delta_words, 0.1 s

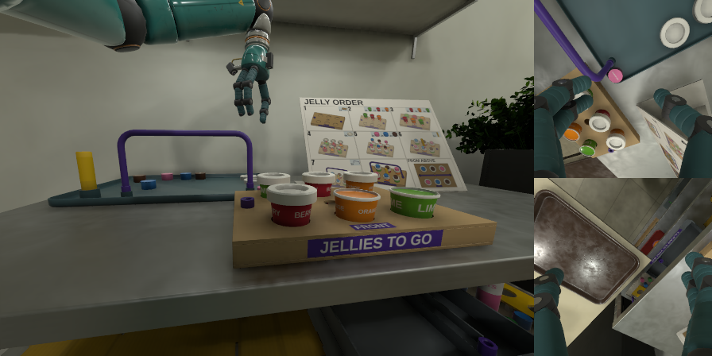R 371 -120 1, 0 100 0, -73 0 68, 126, tips 0 -75 146, 12 74 147, -12 74 147. L -29 -80 493, -4 100 -9, 44 9 89, 67, tips 0 43 145, 12 -41 146, -12 -41 147. Base. Head 43 9. Camera 121, 0 16 99, 100 0 0

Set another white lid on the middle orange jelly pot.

R right 0 L left 6 down 13 away 52 tipaway 2 ccw 1 tipright 1 open 1t500501501i500500500m500500500
